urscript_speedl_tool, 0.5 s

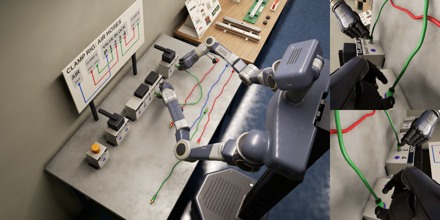R 131 1296 1237, -57 75 35, -52 0 -85, 17, tips 15 24 124, 15 69 125, 6 44 73, -10 40 63, -22 39 57. L 4 1295 1016, -56 76 34, -52 0 -86, 17, tips 14 -25 124, 15 -69 125, 6 -44 70, -10 -41 63, -21 -39 58. Base. Camera 1357, 2 82 57, 100 -2 0

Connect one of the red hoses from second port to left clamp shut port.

speedl(in_tool([0.033, -0.077, -0.126, 0.47, -0.03, 0.49]), a=5) # right
rq_move(213) # right
set_thumb([0.001, 0.005, 0.001]) # right
set_index([0.001, -0.004, 0.001]) # right
set_middle([0.000, 0.000, 0.000]) # right
set_ring([0.000, 0.000, 0.005]) # right
set_little([0.000, 0.000, 0.000]) # right
speedl(in_tool([0.033, 0.032, -0.108, -0.48, -0.02, -0.51]), a=5) # left
rq_move(211) # left
set_thumb([0.003, -0.004, 0.000]) # left
set_index([0.001, 0.003, 0.000]) # left
set_middle([0.000, 0.000, 0.004]) # left
set_ring([0.000, 0.000, 0.003]) # left
set_little([-0.001, 0.000, 0.002]) # left
set_base([-0.002, 0.000, -0.004])
